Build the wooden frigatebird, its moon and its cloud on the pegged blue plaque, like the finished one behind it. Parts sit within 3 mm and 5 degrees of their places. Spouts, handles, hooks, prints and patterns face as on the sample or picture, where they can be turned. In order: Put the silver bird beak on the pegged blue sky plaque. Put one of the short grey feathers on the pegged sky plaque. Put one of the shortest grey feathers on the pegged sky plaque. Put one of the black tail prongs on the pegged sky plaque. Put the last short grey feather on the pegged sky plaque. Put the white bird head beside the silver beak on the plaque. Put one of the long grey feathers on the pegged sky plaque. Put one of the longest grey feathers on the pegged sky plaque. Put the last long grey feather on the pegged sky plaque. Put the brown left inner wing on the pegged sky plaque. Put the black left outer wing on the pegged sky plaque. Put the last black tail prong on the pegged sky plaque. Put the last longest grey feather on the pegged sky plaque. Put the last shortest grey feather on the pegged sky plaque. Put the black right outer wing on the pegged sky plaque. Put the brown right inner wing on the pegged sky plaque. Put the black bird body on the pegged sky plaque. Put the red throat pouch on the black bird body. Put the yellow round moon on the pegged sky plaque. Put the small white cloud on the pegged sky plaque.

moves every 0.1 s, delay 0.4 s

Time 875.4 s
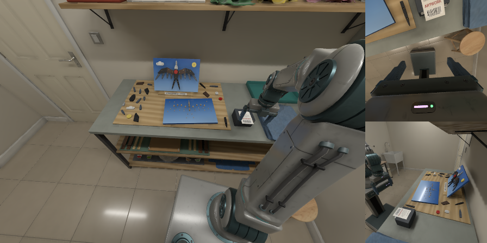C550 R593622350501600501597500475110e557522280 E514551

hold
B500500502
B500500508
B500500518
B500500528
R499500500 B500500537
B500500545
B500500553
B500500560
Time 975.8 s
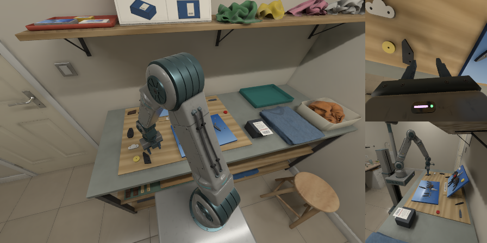C547 R458663341500600500585500553051e497532308 E486547

R500503499500500500500
hold
hold
hold
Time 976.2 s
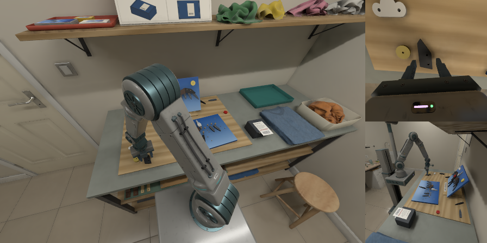C547 R449670334500600500592500539051e486537306 E486547

hold
R499505501
R499510501
R499511501500501500500
hold
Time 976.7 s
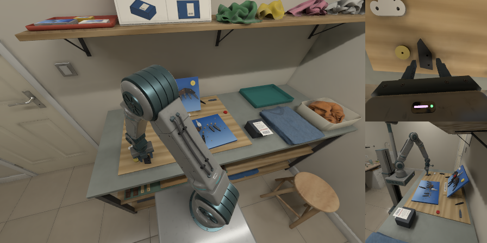C547 R448671334500600500592500539051e485537306 E486547

R500502500
hold
R500500500500500500471
hold
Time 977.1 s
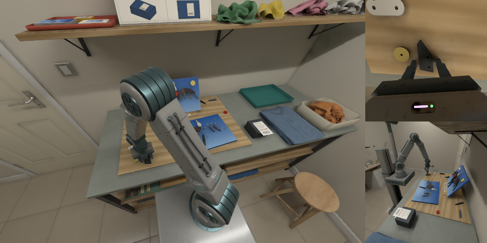C547 R448674334500600500592500539051e483539308 E486547

hold
hold
hold
hold
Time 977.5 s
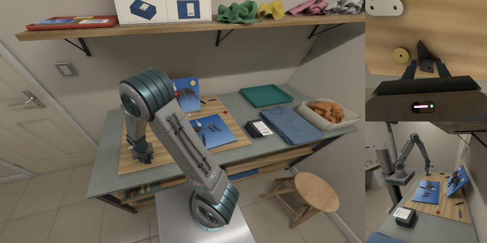C547 R448675334500600500592500538051e483539308 E486547

R500495500
R501489501500499500500
R508479506500494500500
R517473513500487500500
R530471525499476500500
R541475534499467500500
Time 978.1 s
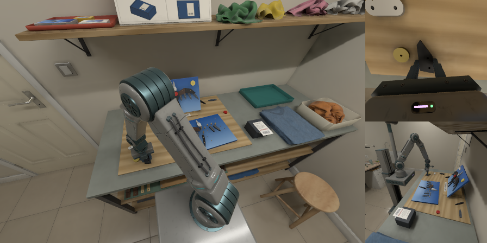C547 R448674334500600500592500538035e483539308 E486547

R548482540499461500500
R551488541500460500500
R551492541500459500500
R551495541500458500500
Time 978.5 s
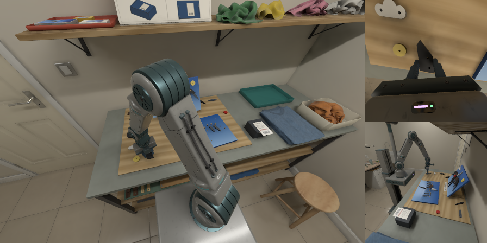C547 R454664339500600500584500554035e493534307 E486547

R551497542500458500500
R551500542500458501500
R551503542500458501500
R550507541500459500500
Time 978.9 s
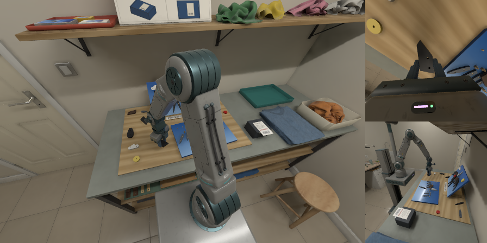C547 R471659353500600500551500586035e509531314 E486547

R544511536501464500500
R536513529501471500500
R523513519501481500500
R511511510500490500500
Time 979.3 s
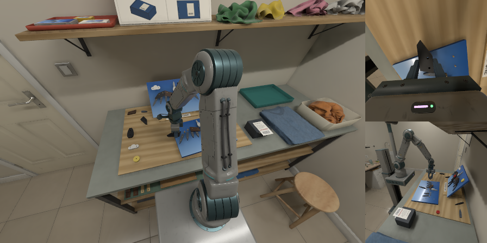C547 R494658372500600500488500599035e524533322 E486547

R503507503500496500500
hold
hold
hold
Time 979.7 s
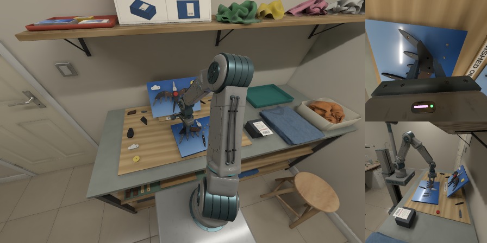C547 R509663384500600500449500586035e534539331 E486547

hold
R500501500
R500503499500501500500
R500505500
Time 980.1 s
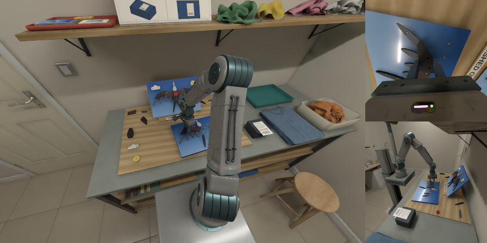C547 R510665385500600500446500584035e535540332 E486547

R500506500
R500508500
R500509500
R500508500
R500506500
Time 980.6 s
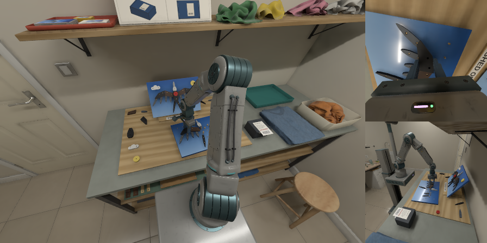C547 R510666384500600500447500585035e535541333 E486547

R500503500
R500501500
hold
hold
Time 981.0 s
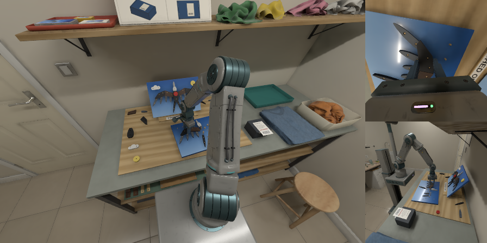C547 R510668385500600500447500585035e534542334 E486547

R500501500500500500510
R500501500500500500506
hold
hold
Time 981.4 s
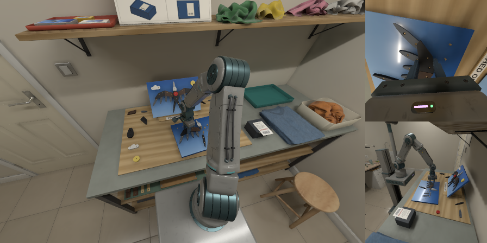C547 R510668385500600500447500585035e535542334 E486547

R500499499
R501494499
R501488500501502500500
R505483505502510498500
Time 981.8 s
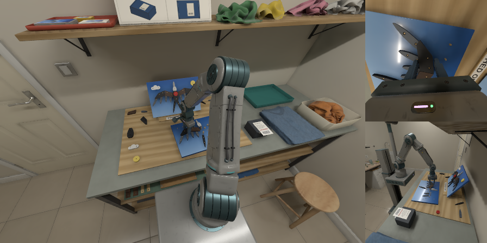C547 R510669385500600500447500585041e534542334 E486547

R509481509502521496500
R515483515502533494500
R520487519502542493487
R522491522500547492500
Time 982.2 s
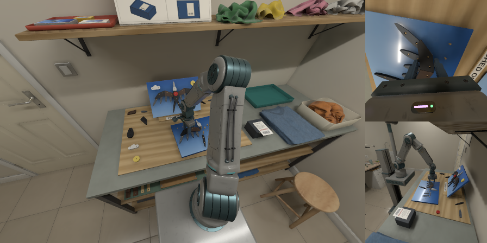C547 R510666384500600501448500585041e535541333 E486547

R522494522499548491500
R521495522498547491500
R521497522497547492500
R521497523496548493500
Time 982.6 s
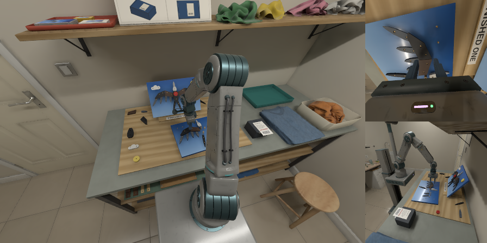C547 R516660390507600502486499599028e530538330 E486547

R521498523494548493500
R519498523493547494500
R519499523493547496500
R520500524492548497500
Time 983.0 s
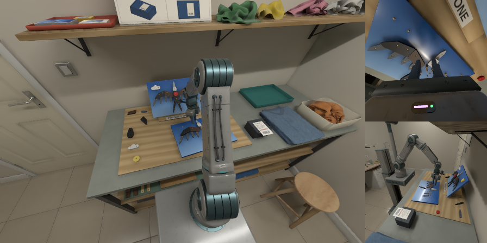C547 R524658399516598491549500587028e525544337 E486547

R520500524492548498500
R519500525491547500500
R518499526492547501500
R518500527492547503500
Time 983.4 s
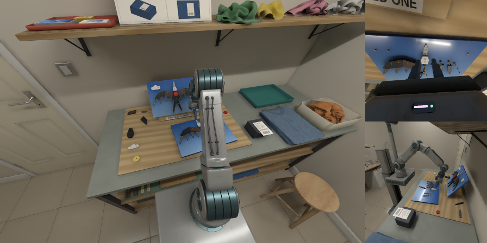C547 R532657408512595472592500538028e525556348 E486547

R517500528493548504500
R517501528494548505500
R516500530494548506500
R515500532495548507500
